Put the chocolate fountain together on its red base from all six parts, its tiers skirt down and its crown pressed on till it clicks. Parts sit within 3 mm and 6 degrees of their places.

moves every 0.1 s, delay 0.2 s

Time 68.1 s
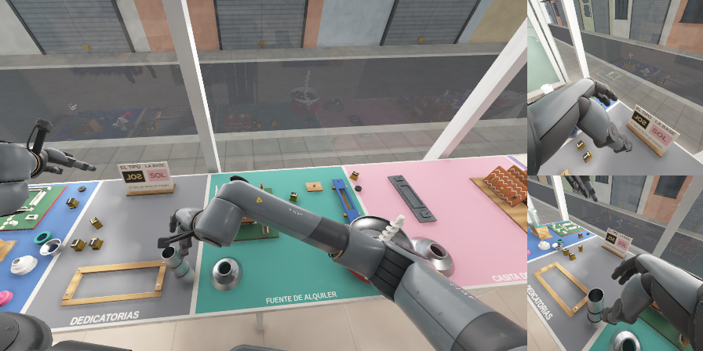C547 R447628311459589480458500591062t517507623i527586625m506586625r487540567e565602284 L370601355521581555593500464080t517502624i528405625m506405624r487460567e383521240

R499503499t500504500i500498500m500499500e500498502
R496507497t500511500i500495500m500496499r500500499e499496504
R493513494t500505500i500498500m500498500r500499500e497494506
R491517493t500499500r500500501e496492507
R490519493r500500501e494491508
R490518494e493490508
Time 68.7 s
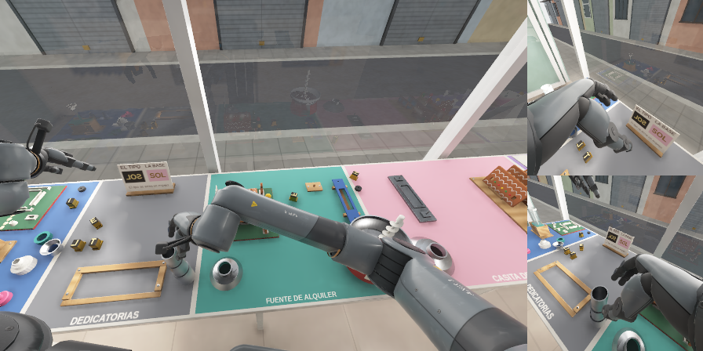C547 R445632310459589481458500591053t517514623i527583625m506583624r487540566e565601285 L370601355521581555593500464080t517502624i528405625m506405624r487460567e383521240

R491517495e492491508
R492514496e493496504
R495510498
R497506499
R499503499
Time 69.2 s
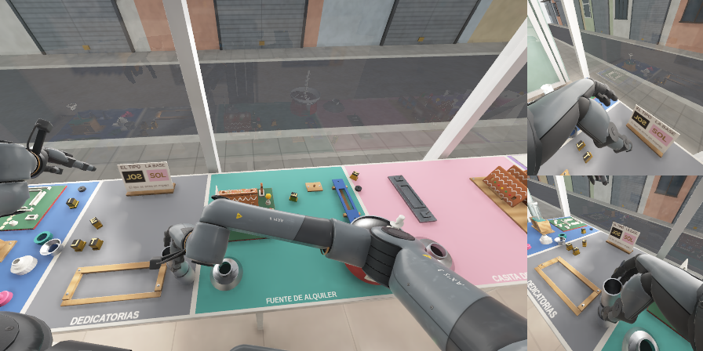C547 R440641307459589480458500591057t517510623i527584625m506584625r487540567e561597289 L370601355521581555593500464080t517502624i528405625m506405624r487460567e384521240

R500501499
hold
hold
Rt500506500i500495500m500495500
hold
Ri500495500m500495500
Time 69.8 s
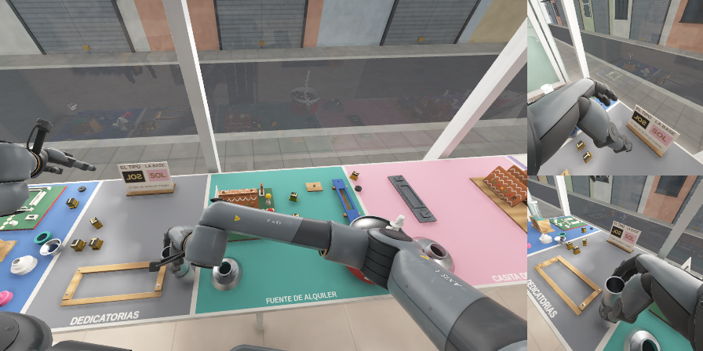C547 R440642307459589481458500591056t517511623i527583625m506584625r487540567e560597288 L370601355521581555593500464080t517502624i528405625m506405624r487460567e384521240

Rt500504500i500495500m500495500
Rt500504500i500495500m500495500
Ri500495500m500495500
Rt500503500i500495500m500495500
Rt500503500i500495500m500495500
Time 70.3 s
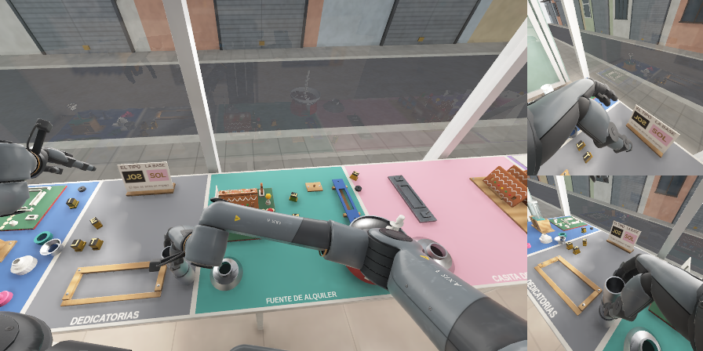C547 R440642307459589480458500591040t517518623i526575625m506575625r487540567e560597288 L370601355521581555593500464080t517502624i528405625m506405624r487460567e384521240

Rt500504500i500495500m500495500
Rt500499500i500495500m500495500
Rt500505499i500498499m500498499r500500499
Rt501517496i500493498m500494497r500500497
Rt502528493i499489497m500490496
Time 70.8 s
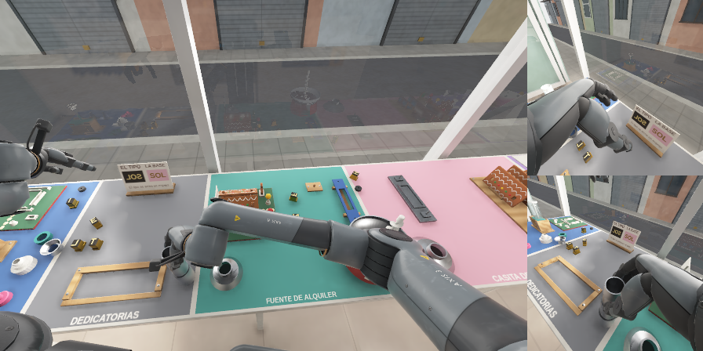C547 R440642307459589481458500591034t517519624i526569625m506569625r487540567e560597288 L370601355521581555593500464080t517502624i528405625m506405624r487460567e384521240

Rt503528492i499487496m500488495r500500497
Rt503528492i499485496m500486495r500500497
Rr500500497
R500498500t503524493i499487497m500488496r500500497
R500494500t502519496i499490498m500491498r500500497
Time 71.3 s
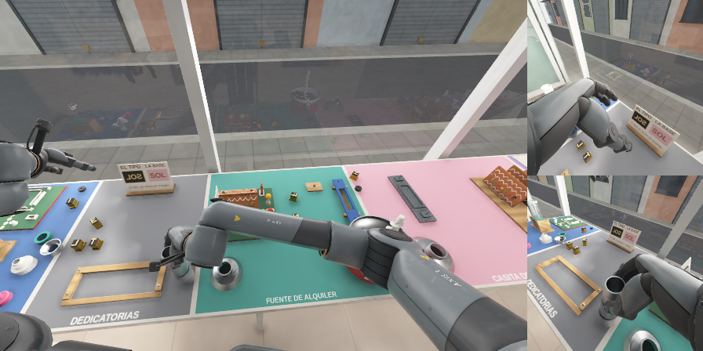C547 R440642307459589480458500591030t516522623i526569624m506569624r487540562e560597288 L370601355521581555593500464080t517502624i528405625m506405624r487460567e384521240

R501486501500501500500m500491497
R502475502500502500500t503522494i499488497m500489496r500501497
R504464505500504500500t503525493i499487497m500488496e502476516
R507454509501507500500t504528492i499485496m500487495e503461524
R509450512500509500500r500501499e503463521
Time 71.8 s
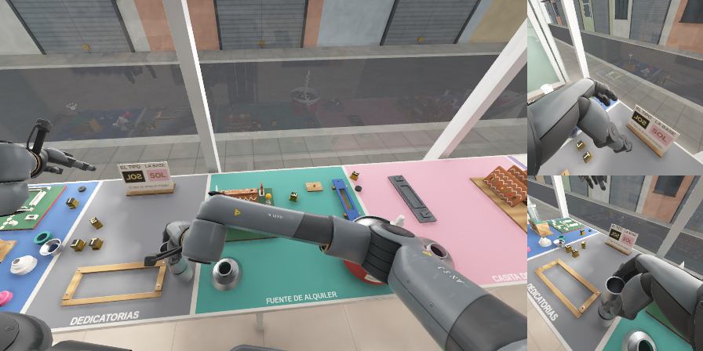C547 R440633308458589482461500592030t516522623i526569625m506569625r487541557e561592292 L370601355521581555593500464080t517502624i528405625m506405624r487460567e384521240

R510449513500509500500
R513450514500510500500r500501499
R516451515500510500500
R520455516500510500500e508483506
R524459518500510500500e511486504
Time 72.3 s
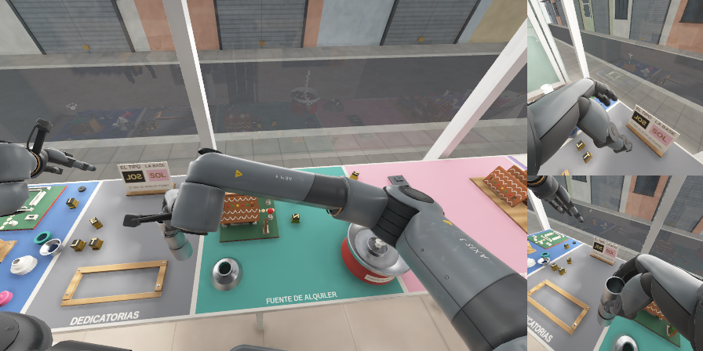C547 R447606315456589490478500598030t517522623i526569625m506569624r486542556e563577300 L370601355521581555593500464080t517502624i528405625m506405624r487460567e384521240

R528464520500510500500
R532468521500510500500
R536472522500510500500
R540475523500510499500
R543477524500510499500e527492495
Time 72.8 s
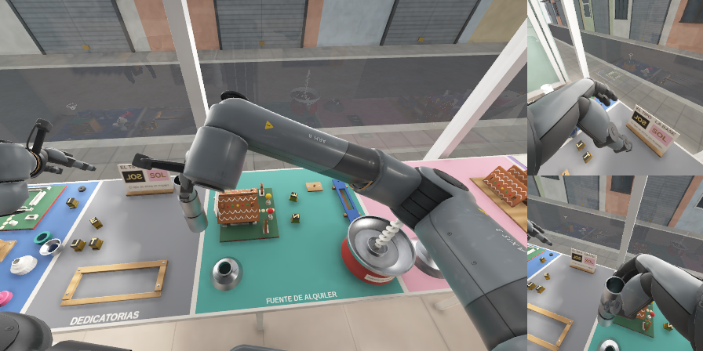C547 R460589326454589497495500600030t517522623i526569625m506569624r486543556e570570301 L370601355521581555593500464080t517502624i528405625m506405624r487460567e384521240

R544478524500510500500e527494493
R545480523500510500500e527493492
R545481522500510500500e527492491
R546483519500510500500e527493489
R547485515500510500500e527494487
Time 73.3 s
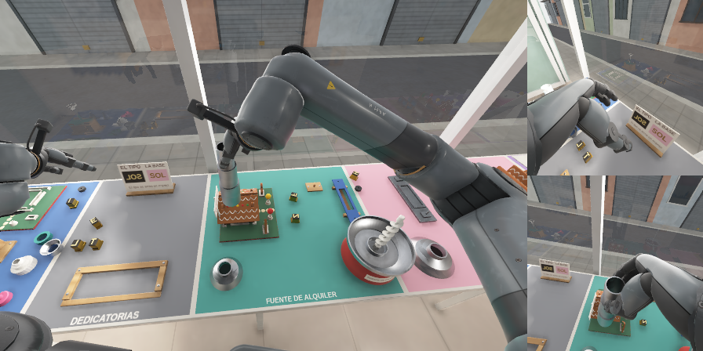C547 R483578339455589506514500599030t517522623i526569625m506569624r486543556e584566298 L370601355521581555593500464080t517502624i528405625m506405624r487460567e383521240

R548488510500510499500e528495485
R549490507500510499500
R550493502500510500500
R552496498500510500500
R553498495500510500500e532500470
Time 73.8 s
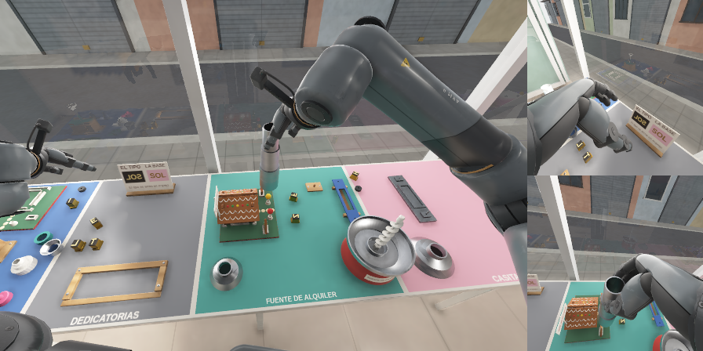C547 R509571346457589514532500595030t517522623i526569625m506569624r486543556e599563290 L370601355521581555593500464080t517502624i528405625m506405624r487460567e383521240

R554500492500510500500e531500466
R553501490500510500500e531498462
R553501489500510499500e528495460
R553501487499510499500
R552501486499510500500
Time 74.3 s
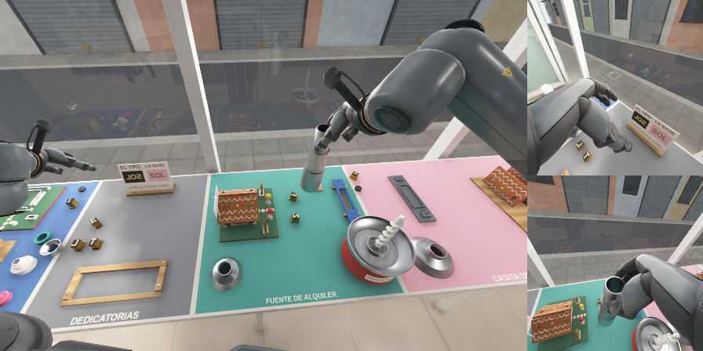C547 R538571343460589522549500587030t517522623i526569625m506569624r486543556e617562273 L370601355521581555593500464080t517502624i528405625m506405624r487460567e383521240

R552501484500511500500
R551501482500511500500e516487448
R550501480500510500500e511490447 Le500501500
R547501479500509499500e507498450 Le500500500
R546500479500509499500e502511457
